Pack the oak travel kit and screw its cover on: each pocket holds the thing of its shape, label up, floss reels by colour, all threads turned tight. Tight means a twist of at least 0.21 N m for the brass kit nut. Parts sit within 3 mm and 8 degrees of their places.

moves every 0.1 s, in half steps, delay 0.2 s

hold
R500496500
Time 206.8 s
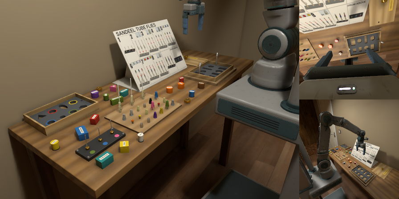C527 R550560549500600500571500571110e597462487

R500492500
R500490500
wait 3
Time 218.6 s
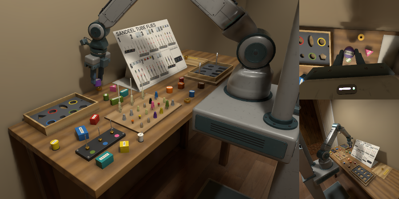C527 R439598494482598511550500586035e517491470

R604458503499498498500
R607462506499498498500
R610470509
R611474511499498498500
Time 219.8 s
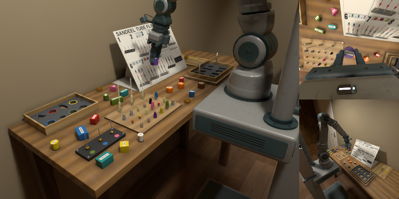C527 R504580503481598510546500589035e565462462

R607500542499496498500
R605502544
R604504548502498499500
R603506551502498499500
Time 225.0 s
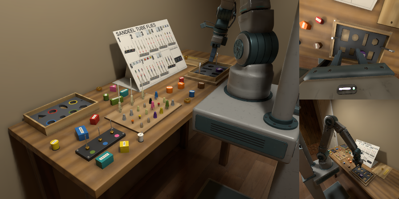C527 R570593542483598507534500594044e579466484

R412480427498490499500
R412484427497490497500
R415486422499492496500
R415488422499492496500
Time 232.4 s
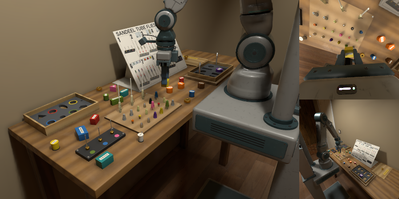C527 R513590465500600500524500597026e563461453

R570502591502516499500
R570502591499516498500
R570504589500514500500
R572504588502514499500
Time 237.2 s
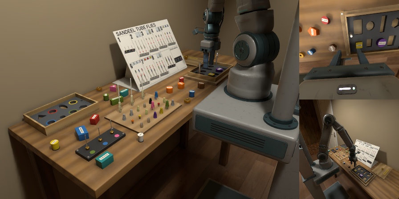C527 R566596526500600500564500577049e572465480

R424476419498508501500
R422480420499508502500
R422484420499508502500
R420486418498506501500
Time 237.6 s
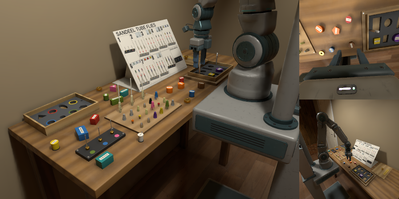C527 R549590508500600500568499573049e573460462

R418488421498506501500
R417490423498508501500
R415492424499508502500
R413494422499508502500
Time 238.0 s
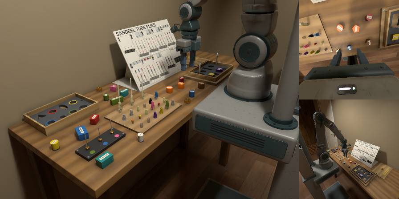C527 R535588493501600500571499571049e574459456

R413496424498508501500
R411498425498508501500
R410500427498506501500
R410500427498506501500
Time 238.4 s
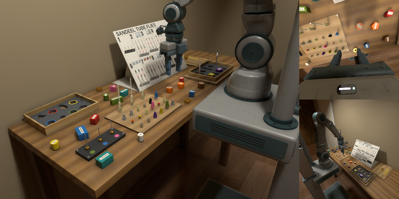C527 R518586478501600500575499566049e570460454

R410502429498506501500
R410504429501508502500
R409506431501508502500
R409506431498508501500
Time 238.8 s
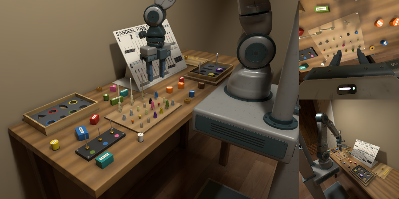C527 R498587461500600500578499562049e556463453

R407508434498506501500
R408510436500506500500
R406510436501506502500
R407512438499508502500
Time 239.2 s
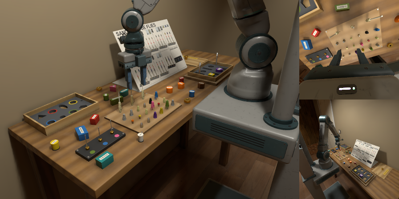C527 R479588447501600500581499558049e542468450

R407516438499508502500
R405520441500508500500
R405524441500506500500
R406530445500506500500
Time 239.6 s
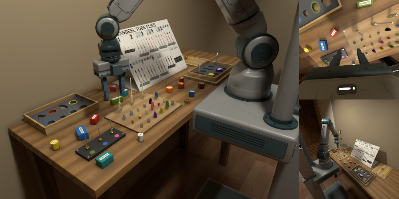C527 R463591436500600500584500554049e531474447

R411536447499506502500
R420544456499506502500
R434550464
R458552476501502502500
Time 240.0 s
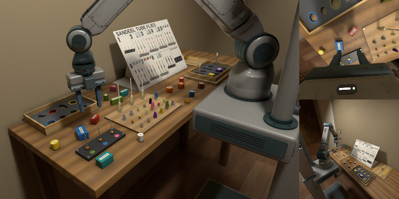C527 R444597424501600500586499550049e516487441

R478548489501502502500
R493536498
R498522501
R502510499
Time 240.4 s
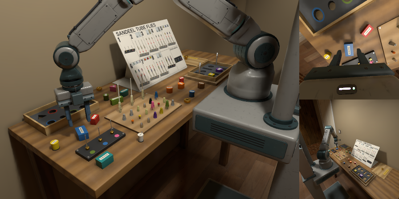C527 R437607420500600500587500549049e507498437

hold
hold
hold
hold
R499510502
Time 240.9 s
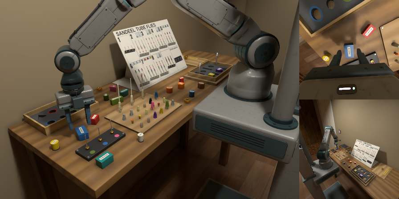C527 R437609420500600500587500549049e506500436

R499520502
R501526502
R500524500
R502518499
R500512500
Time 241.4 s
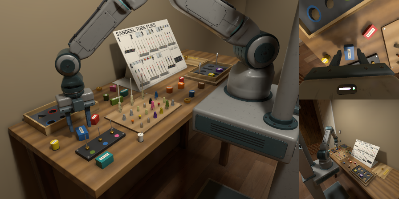C527 R436612420500600500587500549049e505501436

R500506500
hold
hold
R500498500500500500460
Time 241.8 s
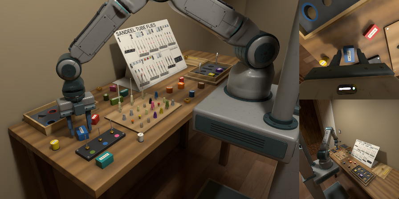C527 R437615420500600500587500549049e504503436

R500498500500500500460
R500500500500500500468
hold
hold
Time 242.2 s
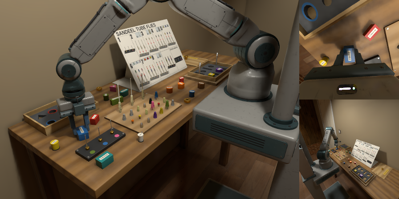C527 R437615420500600500587500549032e504503436

hold
R500482500
R500462500
R500434500
R501416502
R500398500
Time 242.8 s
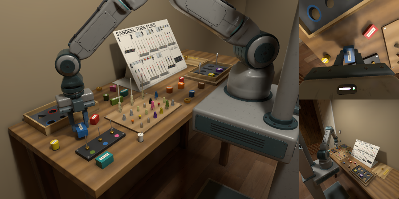C527 R436609420500600500587500549032e507499436

R505390503
R523398523499498498500
R544416546499496498500
R564442568500494500500
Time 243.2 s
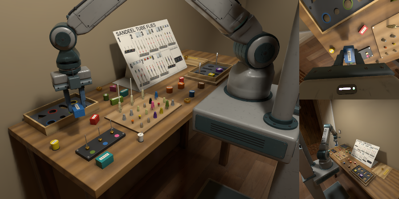C527 R437590420499600500587500549032e512492437

R577462577500492500500
R583476583500492500500
R583480585499494498500
R583484585501494498500
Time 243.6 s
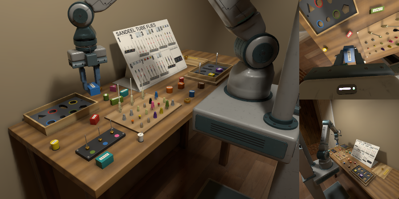C527 R450579434499600500585501553032e525479444

R581486584502492499500
R581490586500492500500
R583490585499492498500
R583492585499492498500
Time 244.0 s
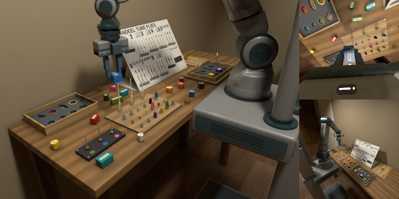C527 R466576451499600500582501557032e539470450

R583494585502492499500
R583496585502494499500
R583496585500494500500
R583496585499492498500
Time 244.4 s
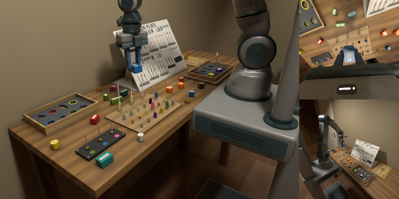C527 R483575469500600500579500562032e551465455

R583498585501492498500
R583500585502492499500
R583500585500494500500
R583500585500494500500
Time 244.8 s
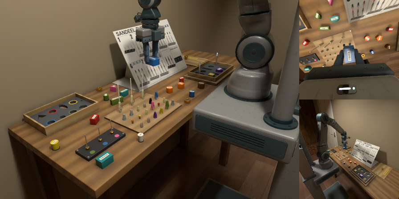C527 R500574486500600500575500566032e561462457

R583502585501492498500
R583504585502492499500
R583504585502492499500
R585504585500492500500
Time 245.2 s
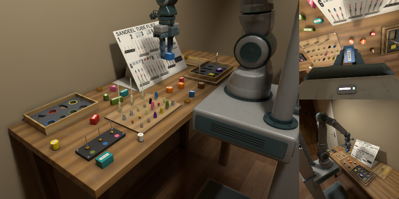C527 R516575504500600500572500570032e567461459

R583506585501492498500
R583508585501494498500
R583508585502494499500
R583510585500492500500
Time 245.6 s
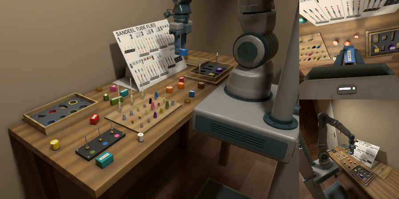C527 R533576521500600500568500573032e570461463

R583514585500492500500
R581522584502492499500
R577532579502494499500
R553562552
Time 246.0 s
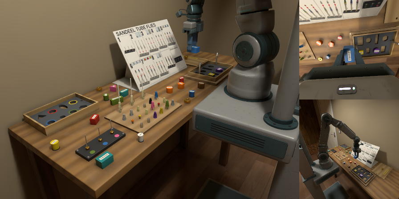C527 R550578539500600499564501577032e569463473

R526592526499498498500
R506604507
R501596502
R502578499502500501500
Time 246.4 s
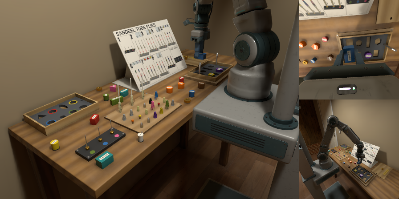C527 R559595548500600499562500579032e566471491

R499562498
R499540498
R500524500
R500510500
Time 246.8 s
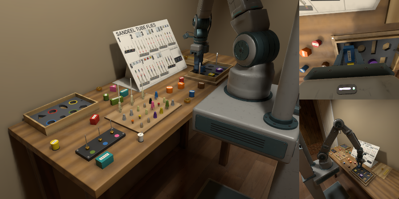C527 R559609548500600500562500579032e564477499

hold
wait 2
R500502500
R500504500
R500506500
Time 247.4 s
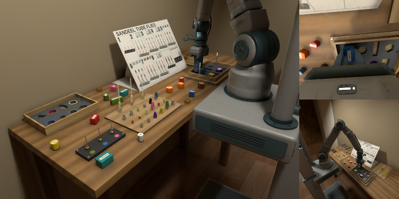C527 R559610548500600500562500579032e564478500

R500508500
R500512500
R500516500
R500514500
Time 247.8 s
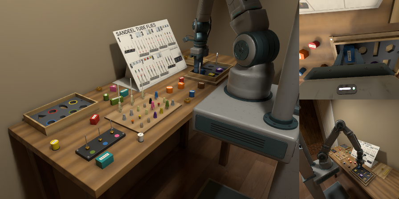C527 R559611548500600500562500579032e564479501

R500510500
hold
hold
hold
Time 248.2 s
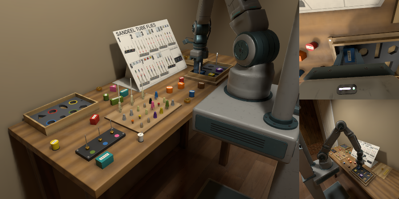C527 R559614548500600500562500579032e564480503

R500500500500500500510
R500500500500500500508
hold
hold
hold
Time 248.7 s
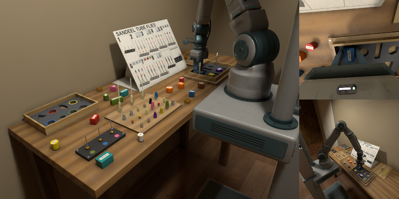C527 R559614548500600500562500579040e564480503

hold
R500482500
R498464499
R479450491
R455448481500502500506
R427454466500504500500
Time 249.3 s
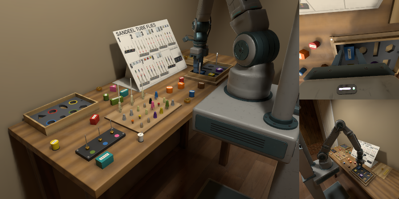C527 R558608548500600500562500579040e564477499

R408466452500506500500
R403480441500506500500
R407488432500506500500
R416494421498508501500
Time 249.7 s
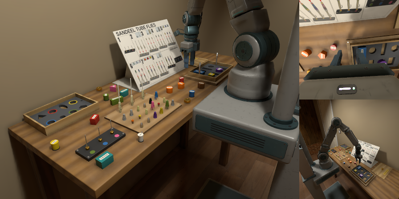C527 R544601540500600501564500577046e559473490

R425500413498508501500
R435506406500506500500
R444510401500506500500
R457514404500506500500
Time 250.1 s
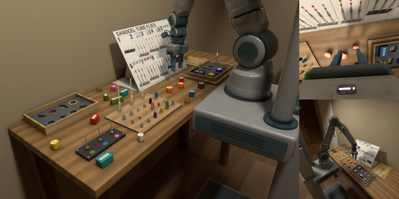C527 R527600524500600500568500573046e553470480

R469520415498506501500
R479530437
R489534459
R495530481
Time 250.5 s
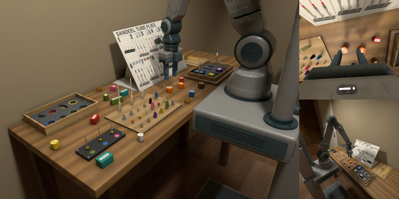C527 R519604505500600500571500570046e548469472

R498520494
R499510498
R500504500
hold
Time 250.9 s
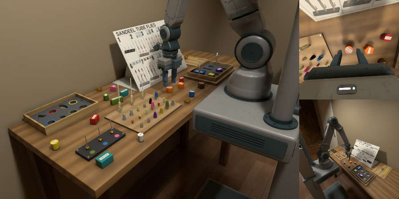C527 R518609502500600500571500570046e544471473

hold
R500508500
R500518500
R500526500
R500526500
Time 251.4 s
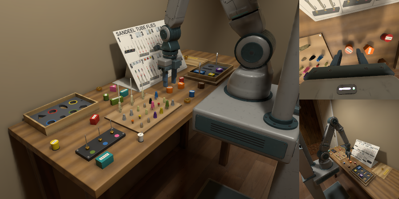C527 R518610502500600500571500570046e543472473

R500518500
R500512500
hold
hold
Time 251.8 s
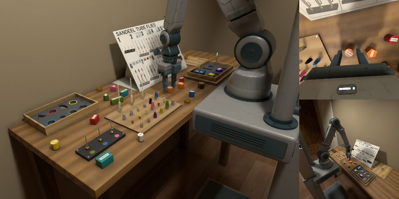C527 R518615502500600500571500570046e540475476

hold
R500500500500502500460
R500500500500502500460
R500500500500500500471
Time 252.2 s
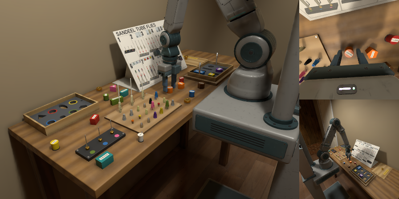C527 R518615502500600500571500571046e540475477

hold
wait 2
R502484499
R505464503
R517446516
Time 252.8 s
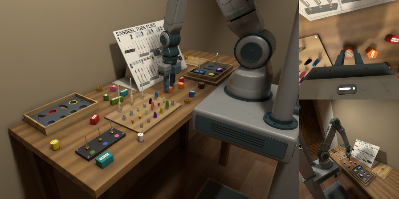C527 R518615502500600500571500570029e540475476

R530442535500498500500
R544448563500496500500
R552460585
R558474598500496500500
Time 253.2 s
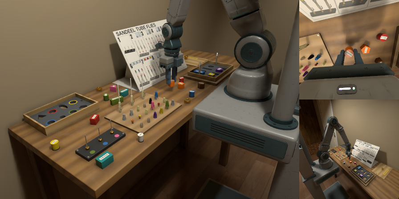C527 R522605506500600500570500571029e550469473

R561484602500494500500
R566492598502492499500
R569496595501492498500
R574502590501492498500
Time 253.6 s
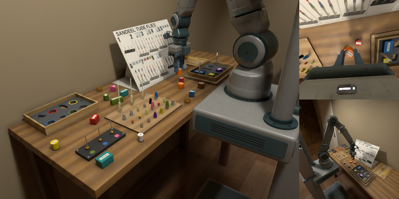C527 R532600523499600499568501573029e555469479

R577506587500492500500
R584510581500492500500
R589510575500494500500
R587514559502496499500
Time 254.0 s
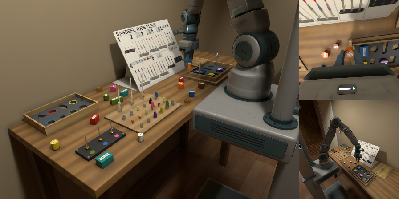C527 R547600542500600500564500577029e561472490

R579520545
R555530527
R530538511
R511534501
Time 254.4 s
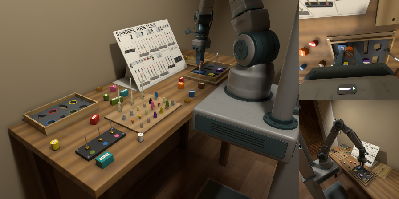C527 R564603555500600500561500579029e568476500

R504524499
hold
hold
hold
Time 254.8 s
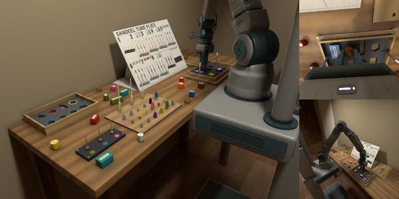C527 R568610556500600500562500579029e569480505

hold
R500500500
hold
R502502499
R502506499
R500508500
R500510500
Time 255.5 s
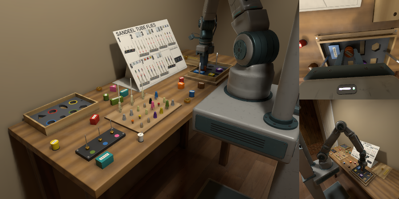C527 R568610556500600500562500579029e570480505

R500514500
R500516500
R500512500
R500506500
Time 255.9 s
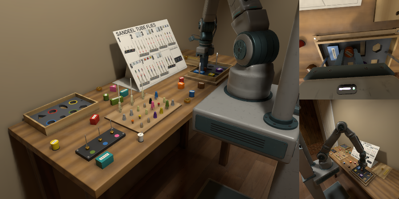C527 R568613556500600500562500579029e569482507

R500502500
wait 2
R500500500500500500510
R500500500500500500508
hold
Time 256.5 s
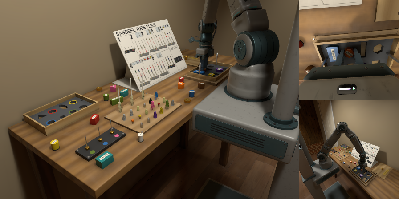C527 R568614557500600500562500579029e569482508

hold
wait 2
R500484500
R498466499
R488442495500498500500
